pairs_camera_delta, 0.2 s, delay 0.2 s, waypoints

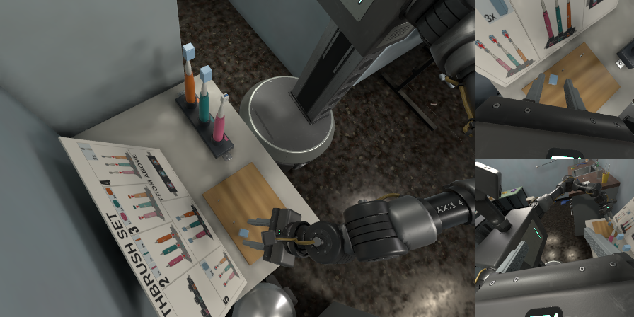R 51 -573 442, 64 75 19, -69 66 -28, 110. L 32 177 635, -66 12 74, 24 -90 36, 39. Base. Camera 1500, 12 -34 -93

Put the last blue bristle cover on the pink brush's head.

R: position x=+0 y=+0 z=+0 | L: position x=-14 y=+9 z=+33 rotation rx=+0.1 ry=-0.3 rz=-0.7 | base forward=-1 left=+0 turn_left=+0.0
